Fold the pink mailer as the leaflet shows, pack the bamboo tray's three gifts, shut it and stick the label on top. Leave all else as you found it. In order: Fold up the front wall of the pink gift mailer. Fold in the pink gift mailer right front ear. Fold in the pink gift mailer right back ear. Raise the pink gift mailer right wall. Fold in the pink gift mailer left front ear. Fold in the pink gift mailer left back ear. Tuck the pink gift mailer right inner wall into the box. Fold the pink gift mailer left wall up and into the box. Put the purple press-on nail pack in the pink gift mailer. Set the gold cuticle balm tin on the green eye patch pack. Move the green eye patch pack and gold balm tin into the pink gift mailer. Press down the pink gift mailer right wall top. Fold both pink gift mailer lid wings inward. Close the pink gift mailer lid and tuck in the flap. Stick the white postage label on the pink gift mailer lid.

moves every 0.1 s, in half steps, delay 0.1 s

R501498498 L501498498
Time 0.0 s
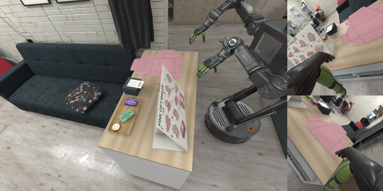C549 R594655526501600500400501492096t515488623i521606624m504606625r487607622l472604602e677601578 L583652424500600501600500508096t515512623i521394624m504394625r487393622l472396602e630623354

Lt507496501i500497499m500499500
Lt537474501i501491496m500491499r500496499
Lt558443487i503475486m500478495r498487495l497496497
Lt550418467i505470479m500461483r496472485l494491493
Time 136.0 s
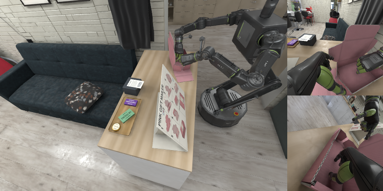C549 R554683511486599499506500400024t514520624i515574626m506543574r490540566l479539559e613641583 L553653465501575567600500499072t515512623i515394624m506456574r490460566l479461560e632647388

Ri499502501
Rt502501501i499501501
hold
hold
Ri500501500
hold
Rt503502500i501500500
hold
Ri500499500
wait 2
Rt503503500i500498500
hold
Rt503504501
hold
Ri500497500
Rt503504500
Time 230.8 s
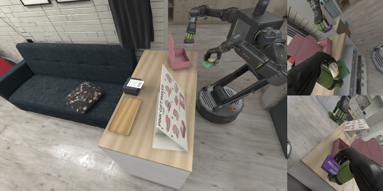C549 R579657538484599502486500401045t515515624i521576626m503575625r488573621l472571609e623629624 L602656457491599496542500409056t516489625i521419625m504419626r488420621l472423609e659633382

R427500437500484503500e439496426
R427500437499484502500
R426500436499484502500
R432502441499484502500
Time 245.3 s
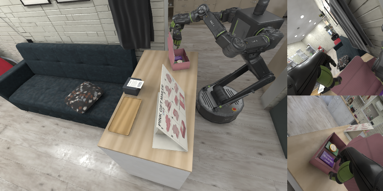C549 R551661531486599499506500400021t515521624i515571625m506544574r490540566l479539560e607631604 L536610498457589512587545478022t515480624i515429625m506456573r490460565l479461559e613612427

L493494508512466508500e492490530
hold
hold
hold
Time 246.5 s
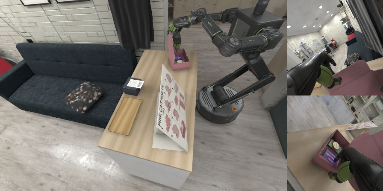C549 R551670531486599499506500400022t515521625i516572626m506544574r490540566l479539559e608635604 L533617500450586508587550504026t515482625i515425625m506456574r490460566l478461560e611615432

R503522500 L501518498
R503506500 L501504498
hold
Rm500500502
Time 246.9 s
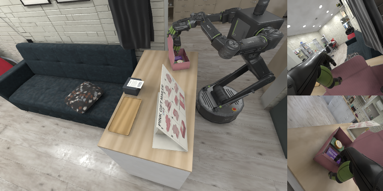C549 R551675530486599499506500400022t515521625i516572626m506544572r490540566l479539559e608638604 L533622500450586508586550504026t515482625i515425625m506456574r490460566l478461560e611618432

Rt500507500i500494500 Lt500494500i500505500
hold
Rt500507499i500493499 Lt500494500i500505500
Rt500506499i500493499 Lt500495500i500505500
Rt500505500i500494500 Lt500495500i500505500
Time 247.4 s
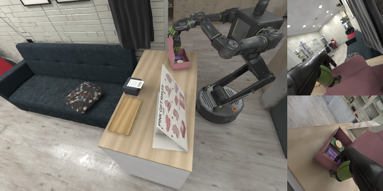C549 R551675530486599499506500400011t516528624i516565625m506544572r490540566l479539559e608638604 L533622500450586508587550504017t515475625i516430625m506457574r490460566l478461560e610618432

Lt500495500i500505500
Rt499503500i500496500 L503498500t500495500i500505500
Rt499505500i500494500 Lt500495500i500505500
Rt500505500 Lt500495500i500506500
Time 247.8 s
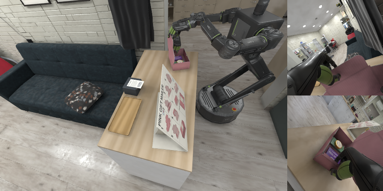C549 R551675530485599499506500400005t515532625i516560626m507544572r490540566l479539559e608638604 L533622500450586508587550504009t515470625i516436626m506457574r490460566l478461560e610618432

Rt500501500i501494500 Lt500495500i500506500
Rt500503499i500497499 Lt500495500i501506500
Rt501511496i502490496m500500501r500500499l500500499 Lt500495500i501506500
Rt502520493i503482492m500500497r500500497l500500498 Lt500494500i501506500
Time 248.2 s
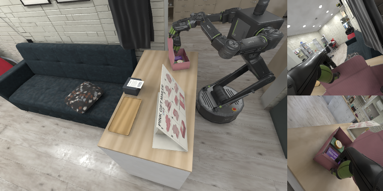C549 R551675530486599499506500400001t515534625i516556626m506544572r490540566l479539559e608638604 L533622500450586508587550504000t515464625i516443626m506457574r490460566l478461560e610618432

Rt502524490i504478489l500500497 Lt500496498i500505498
Ri504479490m500500497r500500497 Lt501487495i502514494m500500498r500499498l500500498
Rt503523491m500500497r500500497l501501497 Lt502479491i504521490m500500497r500500497l501500497
R503504500m500500497r500500497 Lt503476490i504520491m500500497r500500497
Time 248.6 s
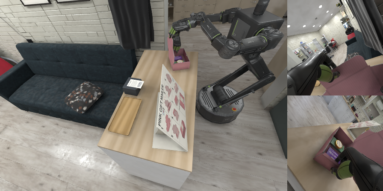C549 R551675531486599499506500400000t515536624i517555625m507544569r490540563l479539556e608638604 L533622500450586508587550504000t515463625i516447625m506456574r490460565l478461559e610618432

R503508500m500500497r500500497l501501498 Lm500500497r500500497l501499497
R503512500m500500497r500501497l500500498 Lt502477490m500500497r500500497
R503518500 Li504519491m500500497l500500498
R503522500m500500497r500501498l500500498 Lm500500497r500499497l500500498
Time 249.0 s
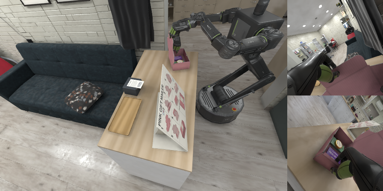C549 R551675530485599499506500400000t515536624i517555625m507544566r490540559l479540554e608638604 L533622500450586508587550504000t516461624i517448625m506456570r490460561l479460555e610618432

hold
Rm500501498r500501498l500501499 Lm500500497r500499497l500499498
hold
Lm500500497r500499498l500499498
R504520501r499501499l500501499
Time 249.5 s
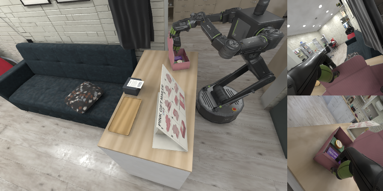C549 R550676530485599498505499400000t515536624i517554625m507545562r490542557l478541551e608639604 L533622500450586508587550504000t515461624i517448625m506456565r490459557l478459552e610618432

hold
L500496500m500499498r499499499
hold
hold
L500496497
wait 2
L508498499501500517500
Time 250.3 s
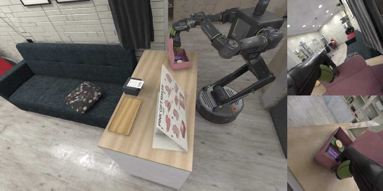C549 R551676530485599498505499400000t515536624i517554625m507545562r490542556l478542551e608639604 L533622500450586508587550504000t515461624i517448625m506455562r489458556l478458551e610618432

L517500499500500534500
L520502499499500538500e507526477
L520502499499500538500e507524480
Re500502500 L518504500499500538500e507530482
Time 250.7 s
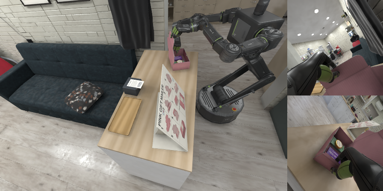C549 R551676530485599498505499400000t515536624i517554625m507545562r490542556l478542551e608639604 L535622500432573507574568504000t515462624i517447625m506455562r489458556l478458551e611622428

Re502500501 L518506500500500540500e507536485
L518508500500500540500
L520510499499500538500
L520512499499500538500
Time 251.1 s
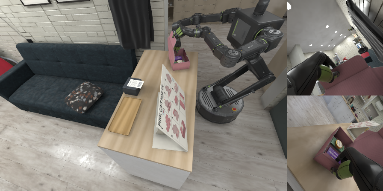C549 R551676530485599498505499400000t515536624i517554625m507545562r490542556l478542551e608638604 L539624500415552506552585503000t515462624i516447625m506455562r489458556l478458551e613629425

L520516499499500541500
L520522501499500541500e507542498
L518528500500500540500e507540501
L516538500500500540500e506544508
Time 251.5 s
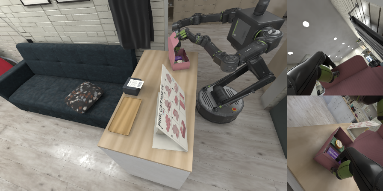C549 R551676530485599499505499400000t515536624i517554625m507545562r490542556l478542551e608638604 L543626500403525505525597501000t515461624i516447625m506455562r489458556l478458551e615638424

L513550500498500536500
L503562500499500523500t503479491r500499500
L493562499499500510500t503481492
L490546499
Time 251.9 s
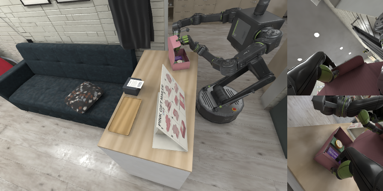C549 R551676530485599499505499400000t515536624i517554625m507545562r490542556l478542551e608638604 L545635500400503506503600501000t515458623i516446625m506455562r490457556l478458551e616648425

L494520500498498496500
L497492500498498487500e497486497
L498474499500498479500e495472490
L500464500501500474500
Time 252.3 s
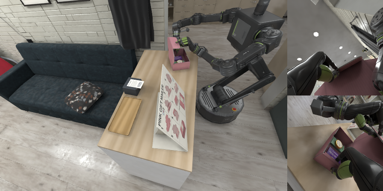C549 R551676530485599499506499400000t515536624i517554625m507545562r490542556l478542551e608638604 L545635500401510505510600501000t515459624i516447625m506455562r490457556l478458551e616647425

L501466498500500476500
L501478498499500486500
hold
L500498500
